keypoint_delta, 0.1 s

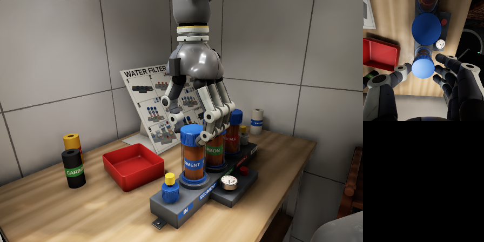R 22 184 462, 0 100 0, 78 0 -62, 56, tips 0 -41 176, 30 37 178, 0 38 178, -30 38 178. Camera 1081, -1 34 94, 100 3 0

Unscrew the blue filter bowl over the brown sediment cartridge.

R500500500503500498496500503t500500501i500494500m500497500r500495500
